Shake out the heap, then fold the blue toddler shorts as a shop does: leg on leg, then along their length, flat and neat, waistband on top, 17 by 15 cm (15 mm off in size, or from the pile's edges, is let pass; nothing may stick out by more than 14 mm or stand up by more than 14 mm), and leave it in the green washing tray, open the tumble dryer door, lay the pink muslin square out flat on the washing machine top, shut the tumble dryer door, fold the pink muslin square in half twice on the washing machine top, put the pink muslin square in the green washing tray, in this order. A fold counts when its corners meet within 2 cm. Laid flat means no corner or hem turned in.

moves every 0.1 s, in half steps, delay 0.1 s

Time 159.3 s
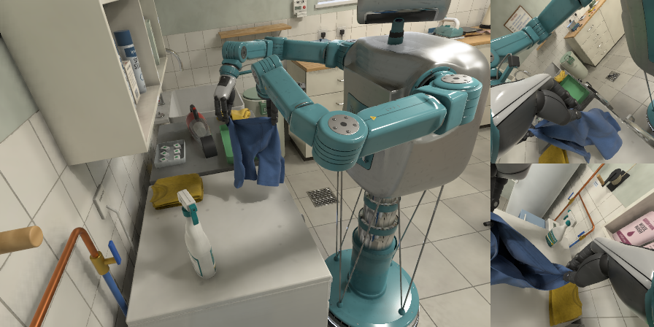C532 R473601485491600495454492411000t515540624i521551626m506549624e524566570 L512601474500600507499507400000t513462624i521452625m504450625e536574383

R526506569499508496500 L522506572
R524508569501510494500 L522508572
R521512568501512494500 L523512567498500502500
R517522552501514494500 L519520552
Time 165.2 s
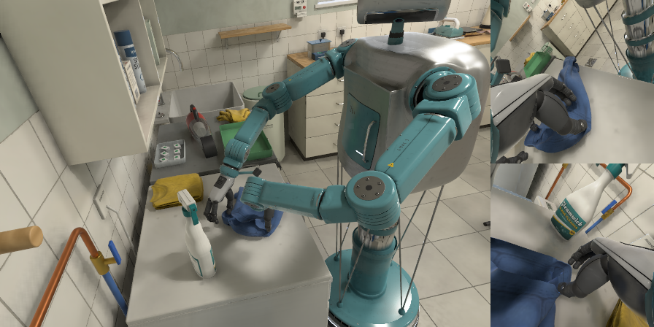C532 R461666438493599492434490426044t516517624i521576625m504577625e517599518 L501666426500600500487500401045t516483624i521423625m504423625e553601366

R501430506502496500500 L505432493500490500500
R501420510502496500500e481452527 L505422491500488500500
R504422514504494497500 L505422491500482500500
R505436520503490495500 L503434492502474500500
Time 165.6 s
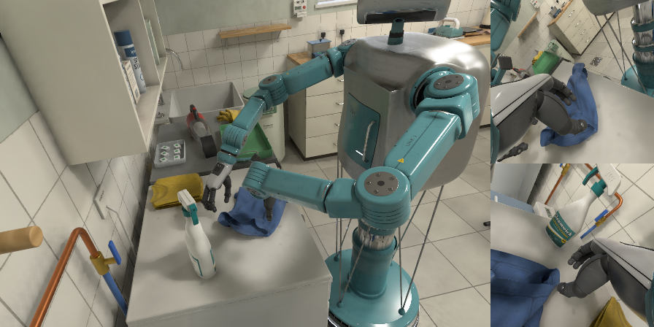C532 R462651439493600493436490424044t516517624i521576625m504577625e514590524 L501651425499600500496500400045t516483624i521423625m504423625e555594359

R506444527503488495500 L501444492502470498500
R509446537505488495500 L501446492500470498500
R512444547505488495500 L501444494500470500500
R513442555506488497500 L501442492500468500500e517464476
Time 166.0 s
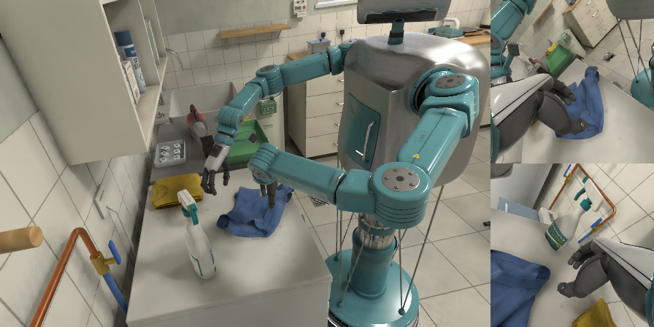C532 R463639446497600496442495419044t516517624i521576625m504577625e513584532 L502639423500600500517500401045t516483624i521423625m504423625e559588354

R514444557504490497500 L501444492500470500500
R513450555503492495500 L501450492500474500500
R512460545503492495500e503472538 L501460494500480500500
R509470533504494497500 L501472494500486500500
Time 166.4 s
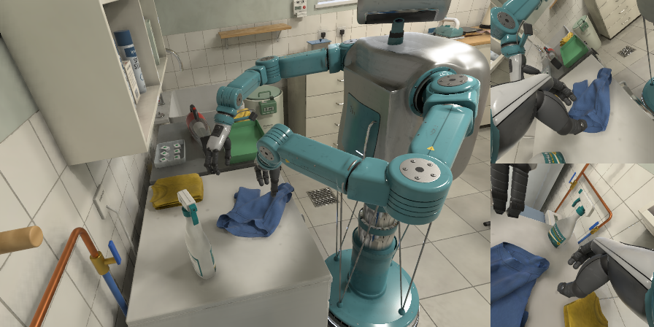C532 R466628457499600498448498415044t516517624i521576625m504577625e513578543 L502628422499600500537500407045t516483624i521423625m504423625e562582350

R505482520 L499482496500492500500
R501494510
L500498500
R500500500
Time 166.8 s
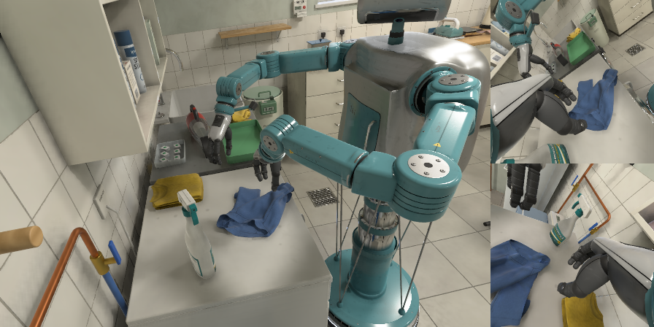C532 R467625461499600500449499414044t516517624i521576625m504577625e514576545 L502624421499600500542500409045t516483624i521423625m504423625e562581350

hold
R502500500
R510502501500504500500 L498502502
R521506505500508500500 L498504502500498500500
R534508510500514500500 L499506504
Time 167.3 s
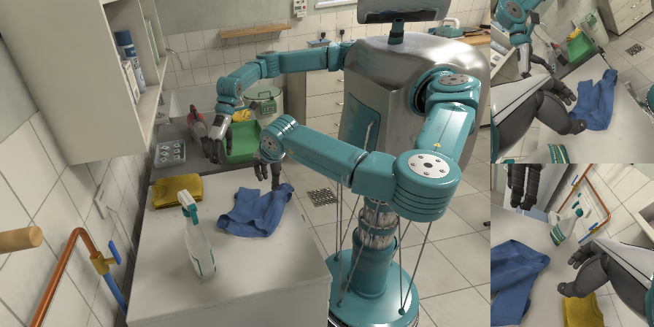C532 R469625461499600500448499415044t516517624i521576625m504577625e514576547 L502625421499600500542500409045t516483624i521423625m504423625e562581350

R544510512500520498500 L499506506502496500500
R554514513500526498500 L497508506
R562516514500528500500 L495510507500496500500
R567516515500530500500 L495510509500496500500
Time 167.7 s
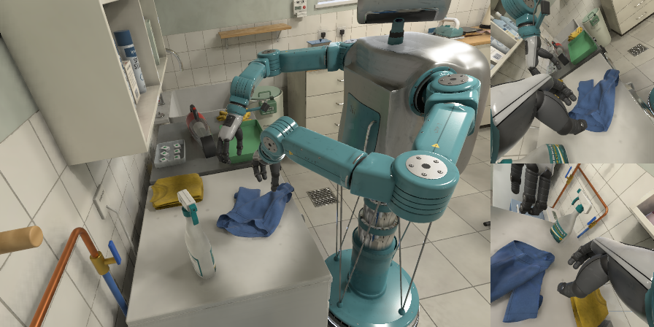C532 R479627464500600500435500424044t516517624i521576625m504577625e516577553 L501626422500600501544501410045t516483624i521423625m504423625e561582350

R567516517500530498500e506504517 L495510509500494500500
R565518517500530498500 L495510509
R565516515500530500500 L495510507500496500500
R567516515502530498500 L495510507500494500500
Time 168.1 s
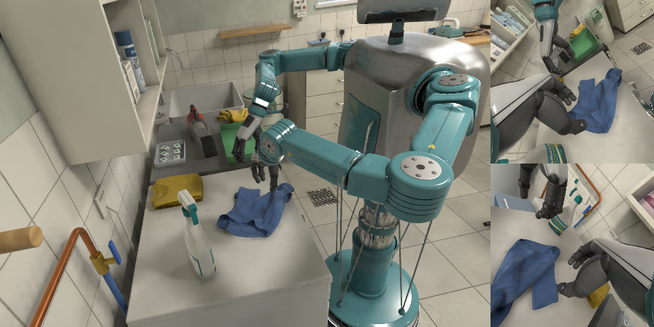C532 R493631467500600499420499440044t516517624i521576625m504577625e517579556 L500628424500600501547501412045t516483624i521423625m504423625e560583351

R567516515502530498500 L495510507
R567518515500530498500 L497510508500496500500
R565518515500528500500e495516480 L497510508500496500500
R560516514502526500500 L497508508500496500500
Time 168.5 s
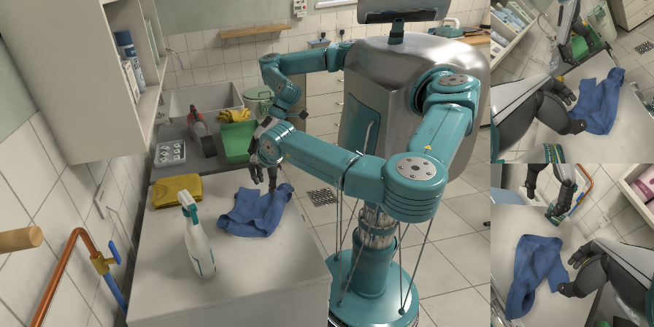C532 R507634470500600499409500458044t516517624i521576625m504577625e516583553 L499630426500600500550500413045t516483624i521423625m504423625e559584352

R552512511502524500500 L497508506500496500500
R540510509500518498500 L496506503
R525506507500512498500 L496504503500498500500
R513502504 L498502502
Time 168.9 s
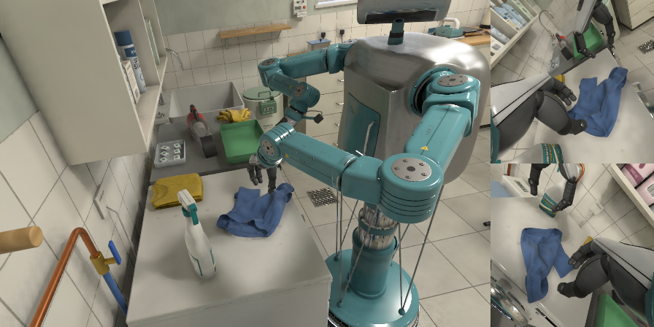C532 R516637473500600499404500473044t516517624i521576625m504577625e516587549 L499632427500600500552500415045t516483624i521423625m504423625e559585353

hold
hold
hold
R504510499500504500500t500501500
R508522499500510500500t500506500i500496500m500498500
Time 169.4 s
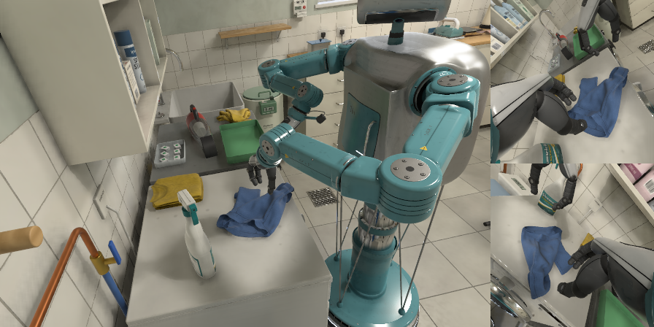C532 R517637473500600499403500474044t516517624i521576625m504577625e516587548 L499632427500600500552500415045t516483624i521423625m504423625e559585353

R514534500500516500500t499502500i500498500
R518544500502520500500t500504500i500497500
R518554500502526502500t500511498i500492499m500496500e503540465
R518558500500528502500t500501500i500499500m499500500
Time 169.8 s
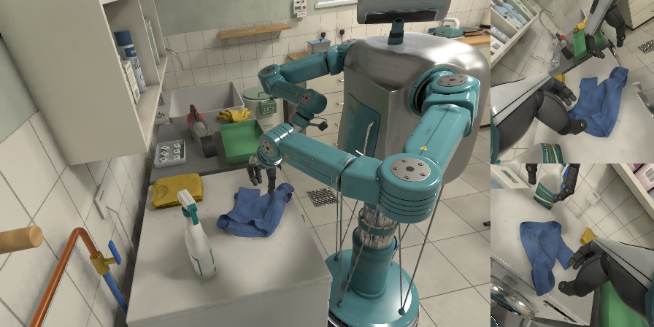C532 R520645473501600500401501487038t515521624i521573625m504575625e516595543 L499632427500600500552500415045t516483624i521423625m504423625e559585353

R516558500500530500500t500497500i500502500m500499500
R512558498500528500500
R508562499502520500500
R506564499e513532488
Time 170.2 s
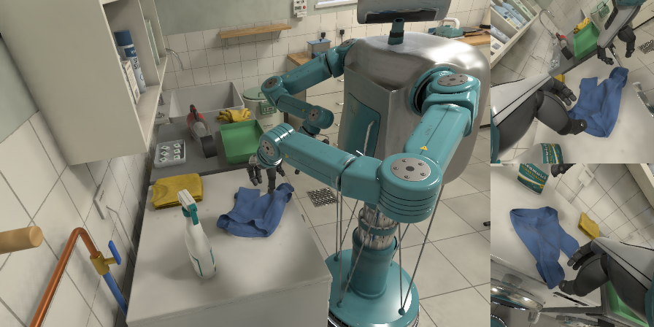C532 R523657473500600500400500507037t515521624i521573625m504574625e520605537 L499632427500600500552500415045t516483624i521423625m504423625e559585353

R504560497500502500500e511522494
R502554498e512520496
R500542500e510516499
R502530500
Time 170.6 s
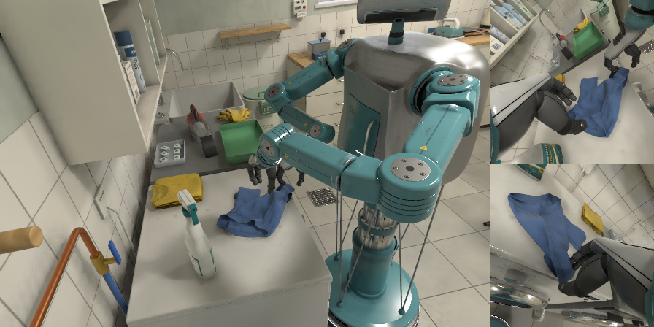C532 R524669473501600501400500509038t515520624i521574625m504573625e522609536 L499632427500600500552500415045t516483624i521423625m504423625e559585353

R500514500
hold
hold
hold
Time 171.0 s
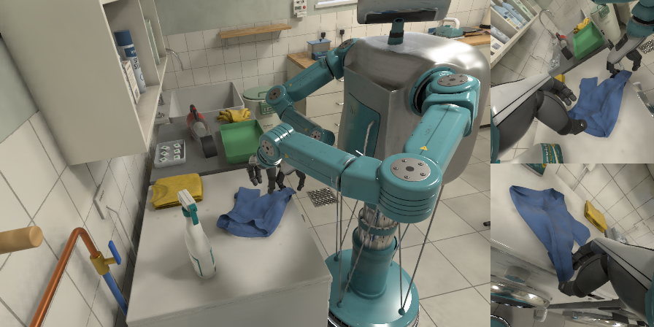C532 R524672473500600501400500509038t515520624i521574625m504573625e522610536 L499632427500600500552500415045t516483624i521423625m504423625e559585353

hold
R498496498500502502500t500495500i500505500m500505500
R496492499t500493500i500507500m500507500
R495488497501504504500
R495484495499506508500
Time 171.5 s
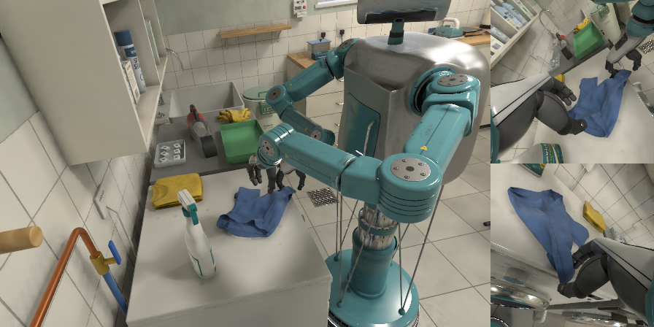C532 R523671472499600501401499511050t515515624i521579625m504579625e522610536 L499632427500600500552500415045t516483624i521423625m504423625e559585353

R495478493499506510500
R495476493499506510500
R495478493502508512500
R499480492502506512500
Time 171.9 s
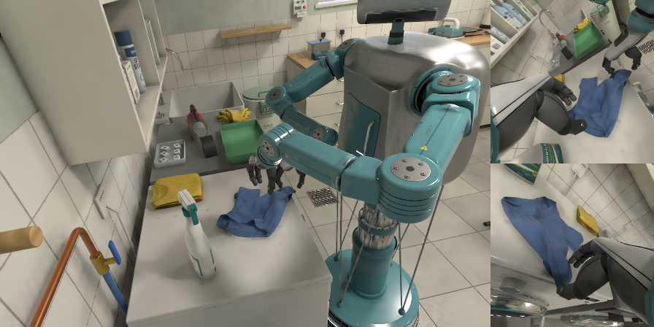C532 R522666471491600501402491516052t515513624i521580625m504580625e522610532 L499632427500600500552500415045t516483624i521423625m504423625e559585353

R501486492501504508500e494490473
R501490494501504506500e491482475
Re494488483
hold
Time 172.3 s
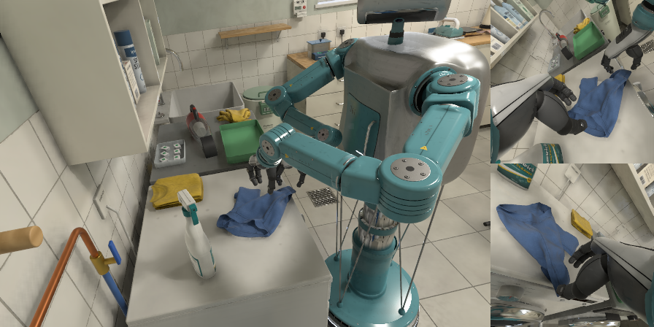C532 R522664470486599502403486518052t515513624i521580625m504580625e521608528 L498632427500600500552500415045t516483624i521423625m504423625e559585353

hold
hold
hold
R500504498500498500500t500506500i500495500m500495500
R500508498498496500500
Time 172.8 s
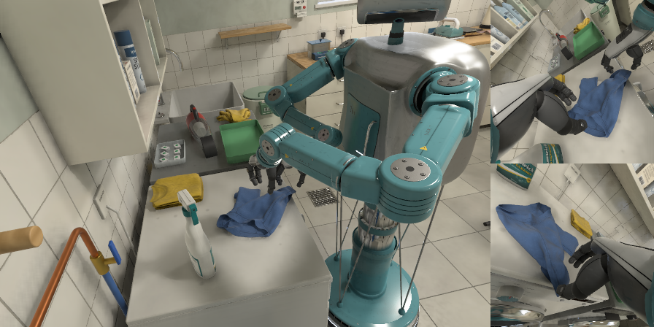C532 R522664469486599502403486518050t515514624i521580625m504580625e521608528 L499632427500600500552500415045t516483624i521423625m504423625e559585353

R502512498496494501500i500495500
R502516498496492501500t500502500i500499500m500499500
R502520498494490499500t500510499i500493499m500497500
R502522498492490499500t499500500i500499500m500500501
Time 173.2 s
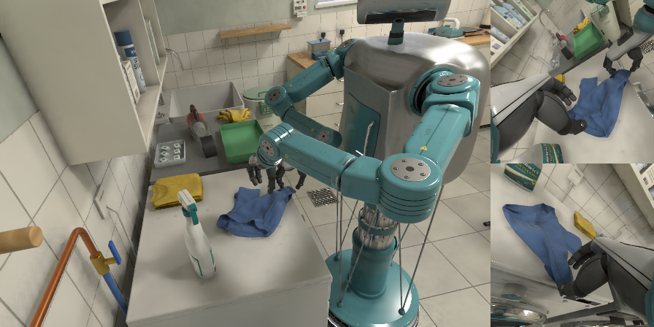C532 R522667469486599498402487513040t515520624i521574625m504575625e521608529 L499632427500600501552500415045t516483624i521423625m504423625e559585353

R506524499492492501500t500508499i500494499m500497499
R508524499495496505500t500497501i500501501m500499500
R510522499497500506500
R510518499497500506500
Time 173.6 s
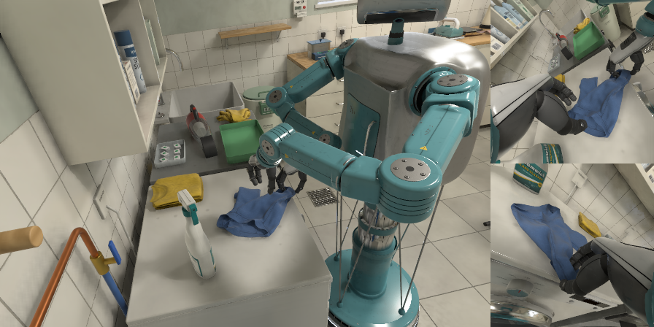C532 R524672468484598493402485510035t515522624i521572626m504573625e522611531 L499632427500600500552500415045t516483624i521423625m504423625e559585353

R508512499497500505500
R506510501t500499500
hold
hold
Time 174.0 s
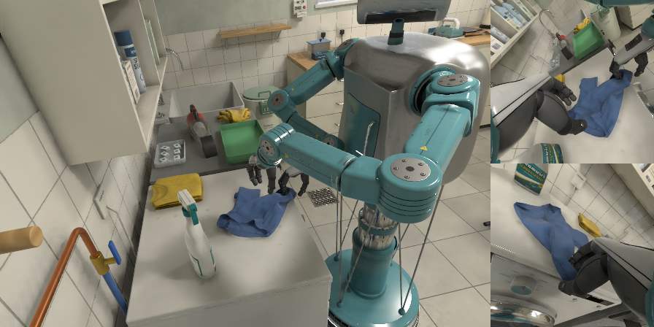C532 R525674468482598492402483510038t515521625i521573626m504573625e523613530 L499632427500600500552500415045t516483624i521423625m504423625e559585353

hold
Rt500503500i500496500m500498500
Rt500506500i500493500m500495500
hold
Rt500505500i500493499m500495500
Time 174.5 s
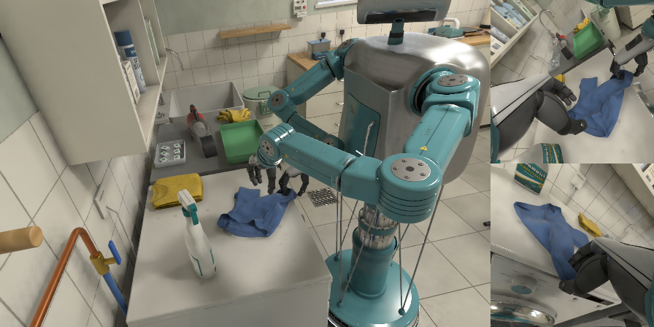C532 R525674468482598492402483510029t515525625i521568626m504570625e523613530 L499632427500600500552500415045t516483624i521423625m504423625e559585353

Rt500505500i500493499m500495500
Rt500505500i500493500m500495500
Rt500505500m500495500
Rt500505500i500495500m500495500
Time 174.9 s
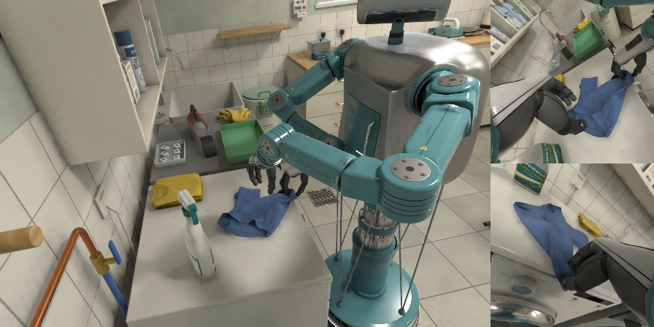C532 R525674468482598492402483510017t515530625i521561626m504564625e523613530 L499632427500600500552500415045t516483624i521423625m504423625e559585353

Rt500505500i500493500m500495500
Rt500505500i500493500m500495500
Rt500506500i500493500m500495500
Rt500506500i500492499m500495500
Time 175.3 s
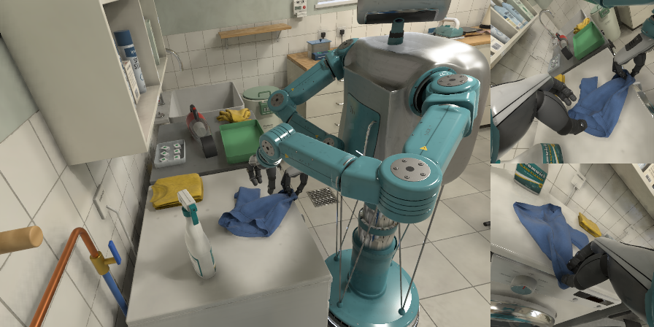C532 R525674468482598492402483510006t515536625i521555627m504558625e523613530 L499632427500600500552500415045t516483624i521423625m504423625e559585353

Rt500506500i500492498m500495500
Rt500507500m500494500
Rt500504499i500496499m500494500
Rt500505498i499496499m500498499
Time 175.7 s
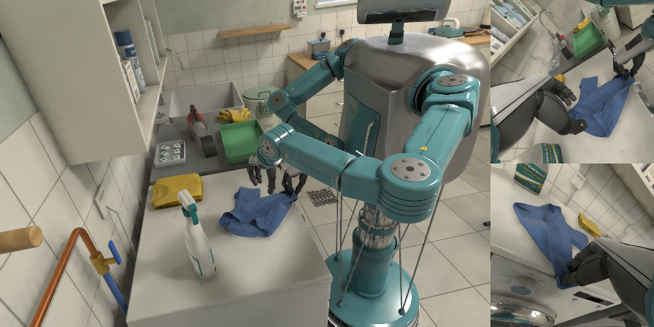C532 R525674468482598492402483510001t515537626i522552626m504554626e523613530 L499632427500600500552500415045t516483624i521423625m504423625e559585353

Rt502517494i498489496m500496497
Rt503529488i497481491m500493495
Rt505538482i497475487m501489494
Rt505537482
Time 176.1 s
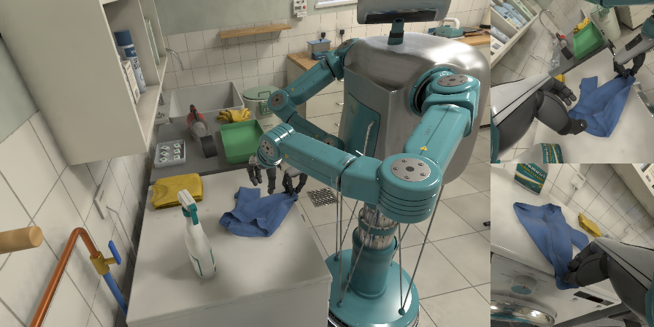C532 R525674468482598492402483510000t514539625i522550626m504553625e523613530 L499632427500600500552500415045t516483624i521423625m504423625e559585353

Ri496477488
hold
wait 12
R496494501500498500500e494490499 L500504502500498500500
R494488503502496500500e490482503 L501508504
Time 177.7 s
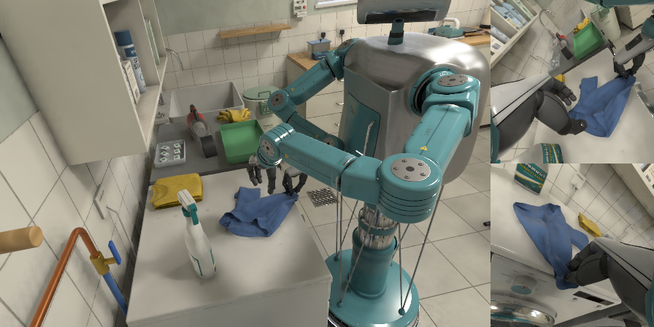C532 R525673468482598492402483510000t513540625i522550626m506553625e523612530 L499632427500600501553500415045t516483624i521423625m504423625e559585353

R491480505504492497500e487474510 L501514506500496500500
R487472506505488495500 L501516508500494500500
R484464504505484493500 L501522510500492500500
R481460507505484491500 L500524512500490500500
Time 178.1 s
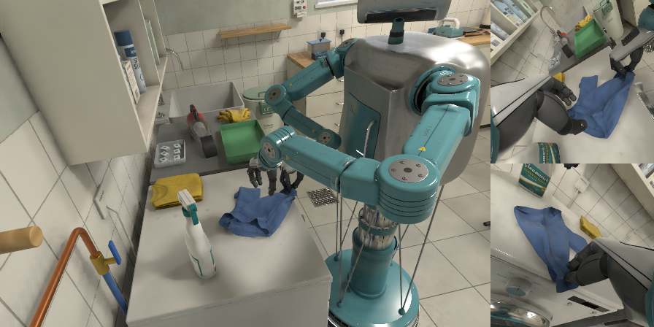C532 R522668469485599494401486501000t513540625i522550626m506553625e520606533 L499636429500600500556500417045t516483624i521423625m504423625e558586354

R481460507507484491500 L502526512500490500500
R483460508507484493500 L502524512500492500500
R485462506505484493500e485454522 L501522510500492500500
R485468506505486493500 L501520508500492500500
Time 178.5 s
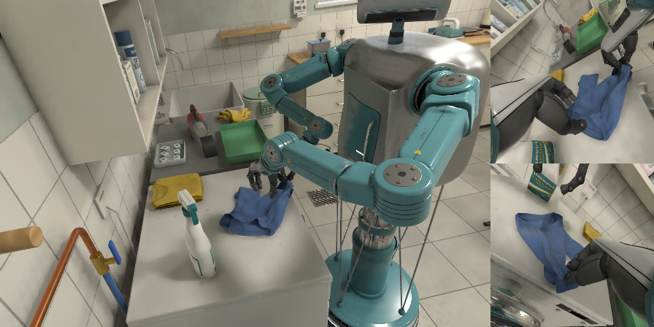C532 R519660471491600497401491489000t513540625i522550626m506553625e516597539 L499641431500600500561500421045t516483624i521423625m504423625e558589355

R486476504505490495500 L501516506
R492482503504492497500 L501510504500496500500
Le496496503
L500502502
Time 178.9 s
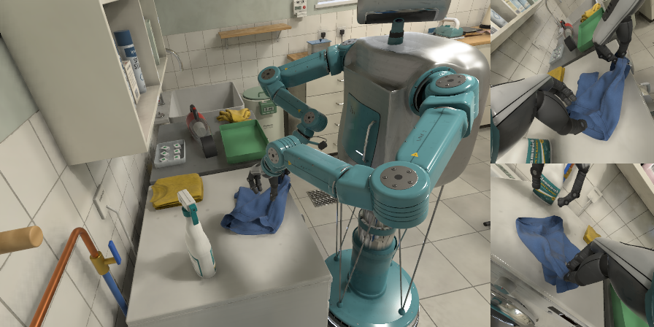C532 R517656472494600499402494483000t513541625i522550626m506553625e515592542 L499643432501600500564500423045t516483624i521423625m504423625e557590356

hold
hold
hold
R495492497500498498500 L500500498
R493484493500496498500 L499502496
